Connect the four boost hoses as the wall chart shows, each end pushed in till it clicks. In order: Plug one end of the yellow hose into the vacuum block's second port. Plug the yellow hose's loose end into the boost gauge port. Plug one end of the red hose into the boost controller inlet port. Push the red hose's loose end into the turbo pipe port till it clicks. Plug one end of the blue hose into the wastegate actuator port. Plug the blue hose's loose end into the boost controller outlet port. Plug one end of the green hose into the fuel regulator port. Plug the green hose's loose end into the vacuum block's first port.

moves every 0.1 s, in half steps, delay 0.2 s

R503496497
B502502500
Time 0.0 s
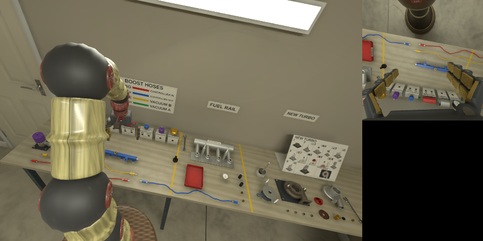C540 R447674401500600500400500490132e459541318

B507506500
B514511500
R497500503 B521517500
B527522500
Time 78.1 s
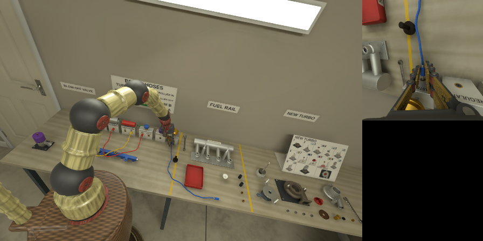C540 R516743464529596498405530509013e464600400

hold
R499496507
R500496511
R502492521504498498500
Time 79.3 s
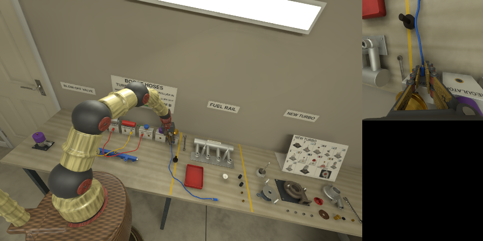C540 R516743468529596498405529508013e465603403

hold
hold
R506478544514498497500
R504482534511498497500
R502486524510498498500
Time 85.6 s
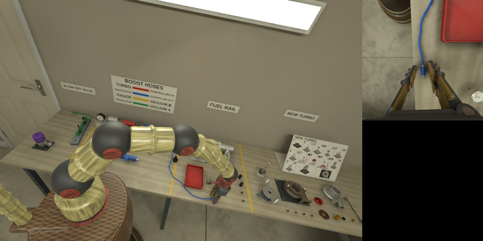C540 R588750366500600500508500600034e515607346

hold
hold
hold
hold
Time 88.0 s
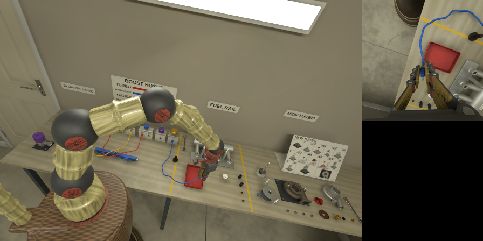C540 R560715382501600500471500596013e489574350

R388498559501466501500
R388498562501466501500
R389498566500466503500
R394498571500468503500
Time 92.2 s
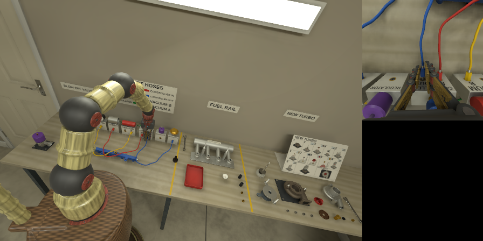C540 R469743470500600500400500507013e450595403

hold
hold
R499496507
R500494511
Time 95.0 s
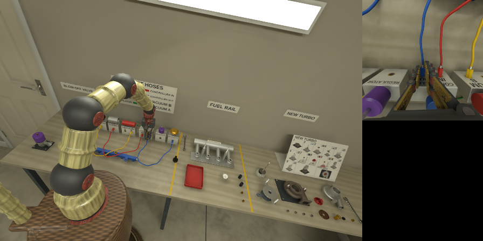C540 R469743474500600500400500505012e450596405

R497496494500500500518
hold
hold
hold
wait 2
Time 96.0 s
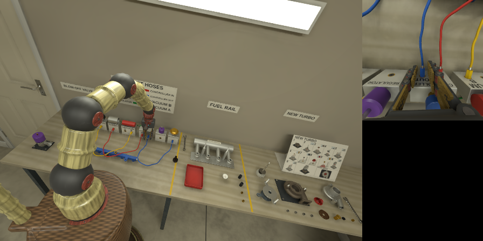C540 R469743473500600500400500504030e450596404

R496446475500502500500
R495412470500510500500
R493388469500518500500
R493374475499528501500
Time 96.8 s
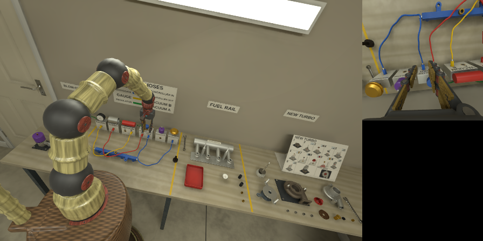C540 R468713466500600501403499525034e446574389

R460484575500570503500
R459496579501570501500
R459494579503572503500
R460494575503572503500
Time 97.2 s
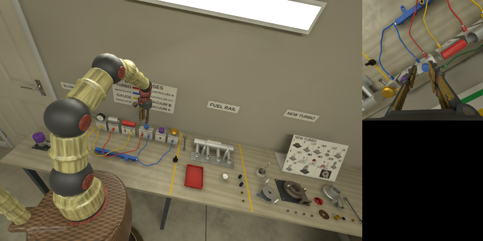C540 R460702479499600501427499568034e442574393

R460496575504570501500
R459510579503570500500
R460530578503568500500
R471570563503552500500
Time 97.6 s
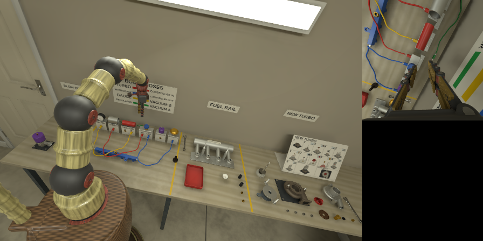C540 R452702497499600502472498596034e439581404

R483602545504532501500
R495614523503516500500
R500602511
R501576501
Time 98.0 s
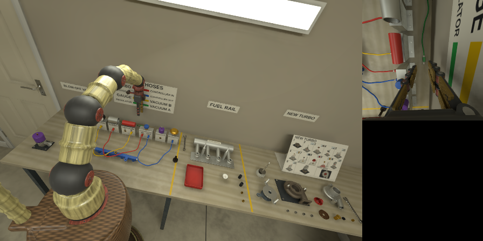C540 R445717511500600502511498599034e436597416

R501550499
R501522499
hold
hold
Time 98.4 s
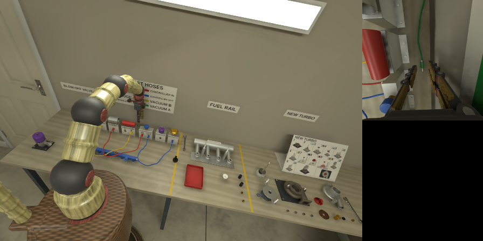C540 R446735513501600503514497599034e437609421

hold
hold
hold
hold
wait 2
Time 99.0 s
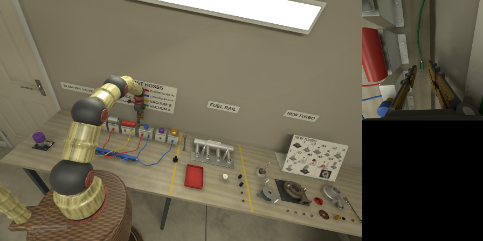C540 R446736513501600504513496599034e437610422

R500516497500498500489
R501538496
R501554496
R500552497
R501542496500498500500
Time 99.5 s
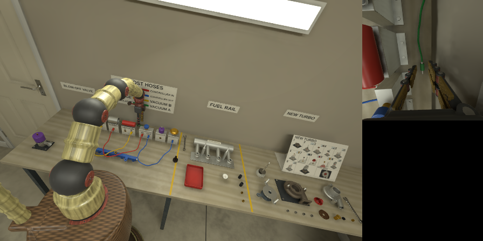C540 R446742513501600503512497599034e437613423

R501528496500498500469
R500512497501500501500
hold
hold
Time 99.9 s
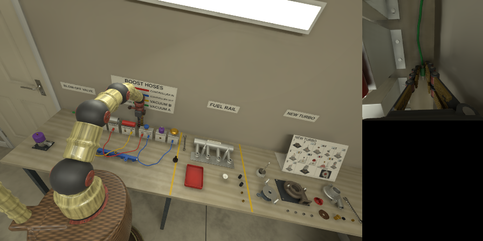C540 R446750513501600502512497599016e437620425

hold
hold
hold
hold
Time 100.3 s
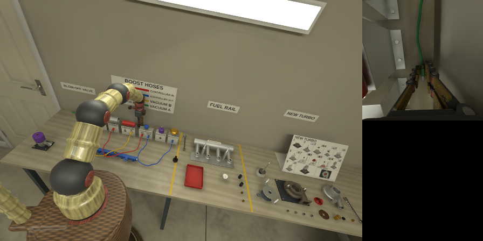C540 R446751513500600503512497599014e438620425

hold
hold
hold
hold
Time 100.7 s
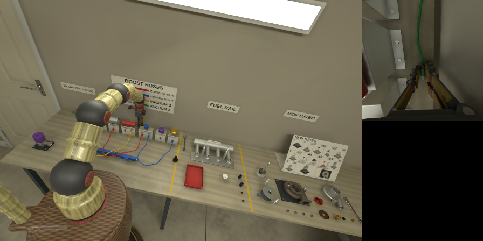C540 R446751513500600503512497599014e438620425

hold
R498486496
R498468496
R498438496
R498414493
R498386493497500500500
R494366492
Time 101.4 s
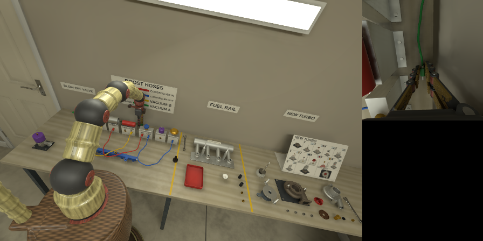C540 R446745513500600503512497599014e437615423

R481352494
R467350494500500500500
R450350498503500500500
R438348500504500498500
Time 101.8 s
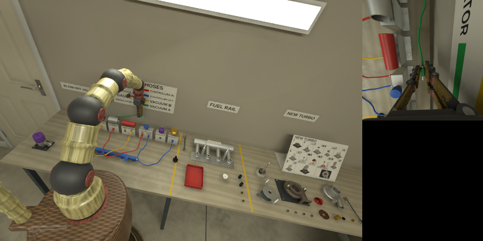C540 R445722512500600503512497599014e436597417

R425348501507500498500
R417348502511500500500
R414348502514500499500
R415348503515500498500
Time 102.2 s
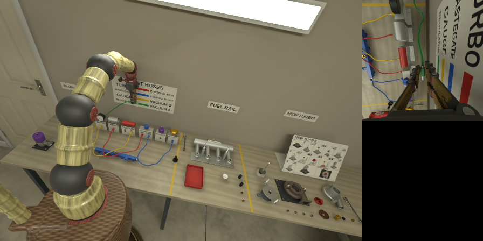C540 R432686512501600508512492599014e429579407

R417350505515502498500
R418350506517502499500
R420352507516500501500
R421352506514498499500
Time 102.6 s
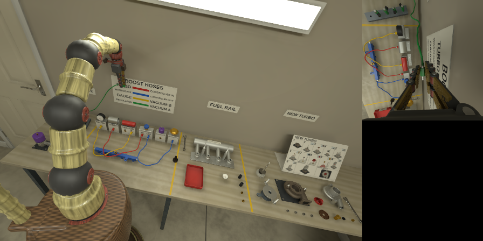C540 R413653513503598519512480597014e420565396

R428352507514498499500
R437352507514500499500
R452352505514500499500
R468352503514500499500
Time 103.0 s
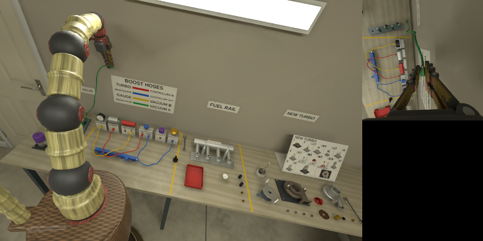C540 R395622515504595531511469594014e413558390

R483354495514500499500
R494362483513500498500
R497382462e488506510
R495406441e491496495
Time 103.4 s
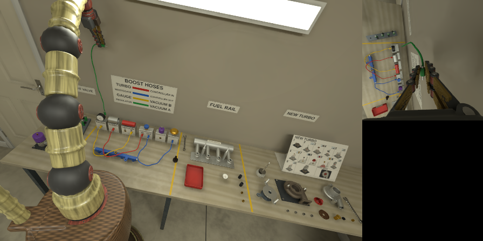C540 R386590516505591540511459591014e409556390

R491436415496500502500
R487458393490500502500
R487478370486500503500
R485492358482500502500
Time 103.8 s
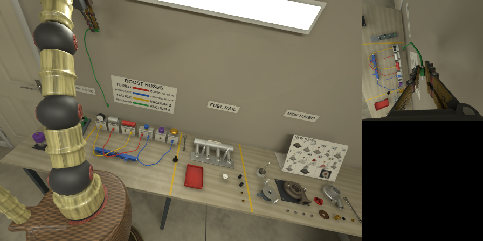C540 R384569505505590542511457590014e408551383

R483498353479500502500
R482500355477500504500
R482502355477500504500
R480502354477500504500
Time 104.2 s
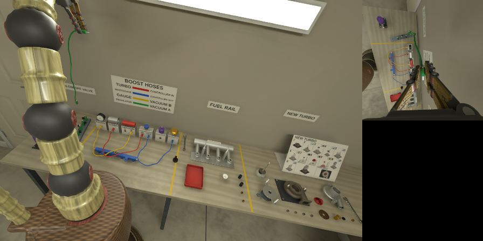C540 R380567475504594532512467594014e412540361

R480510351477500504500
R482526352477500504500
R483552359477500504500
R485576369479500502500
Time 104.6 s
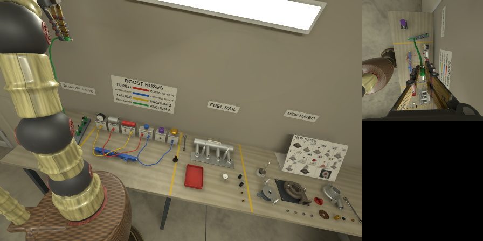C540 R375568443502598519512481597014e418535341

R487596390482500502500
R488604413486500503500
R491594437489500503500
R500576456493500502500
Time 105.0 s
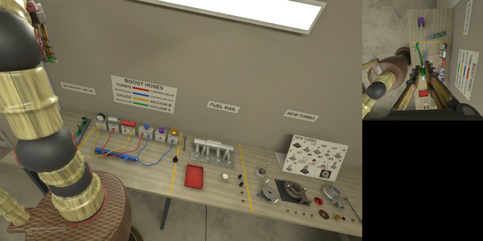C540 R372584415501600506512494599014e426535324

R524550474
R553528484
R587524485
R611532483
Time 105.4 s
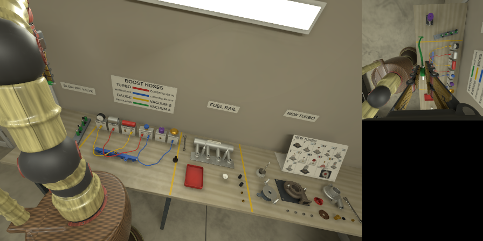C540 R372601405500600500512500599014e430536318

R620536483
R621538484
R620540486
R621540487
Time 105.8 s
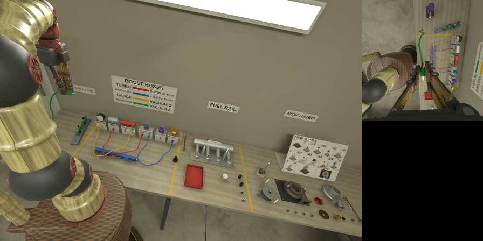C540 R394609402498600500512500599014e433538305

R621542490501498496500
R620546491501496496500
R619552496498492496500
R617556500498490496500
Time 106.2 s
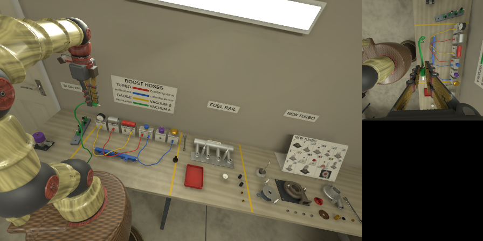C540 R419618400498600500512500599014e428541296

R616560507501488496500
R612564511501486496500
R608568516500482497500
R605572519500480497500
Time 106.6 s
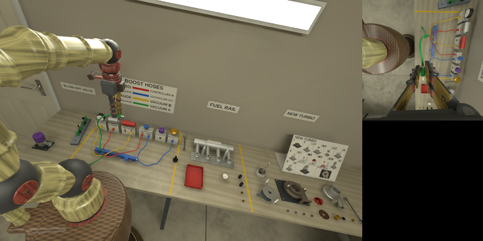C540 R444631400498600500505500600014e420541301

R604576523501478496500
R600580527501476496500
R592584533501472496500
R581588542501466496500
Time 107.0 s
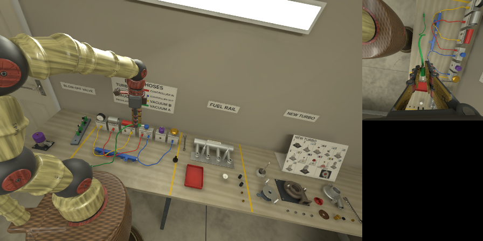C540 R466647404498600500491500600014e423540318

R567590551501458496500
R555594559503452497500
R538596568503448497500
R524598574503444497500
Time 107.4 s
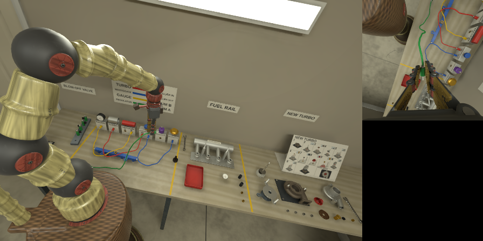C540 R484666413499600499466501594014e435543338

R511598579503440497500
R503596582503438500500
R499594584503436500500
R499594584504436498500
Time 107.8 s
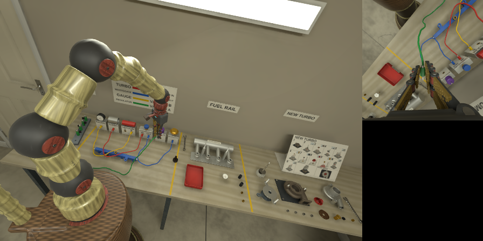C540 R490688429500600499431501573014e448553359

R499596581504438498500
R499598578504444498500
R500606568504456498500
R498610555503468500500
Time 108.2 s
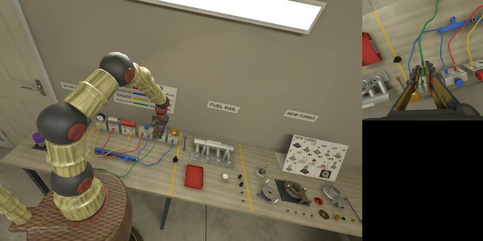C540 R491709447499600499406500534014e456567380

R497602541
R500586530503494497500
R499560521
R498536517
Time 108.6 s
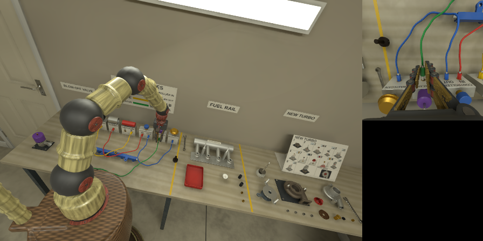C540 R491732459499600499401499511014e462585395

R498516511
hold
hold
hold
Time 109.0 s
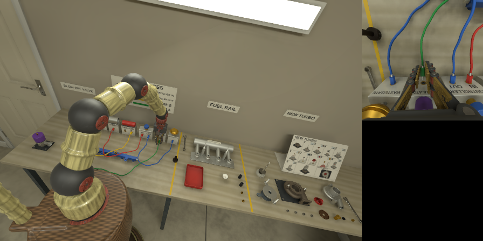C540 R492742463500600500401500510014e463593400

hold
hold
hold
R497496506
R498494514501498501500
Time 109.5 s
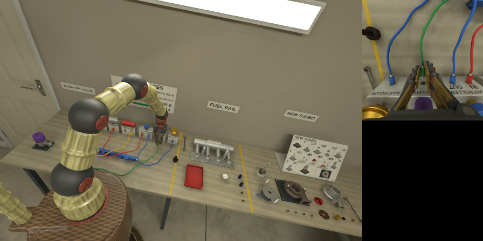C540 R492742463500600500401500510014e463593400

R499494516
R500496511
R500498508
R500496508
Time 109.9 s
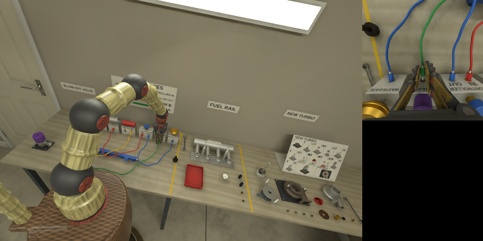C540 R492742466500600501400500509014e463594402

hold
hold
R500496508
R501494514
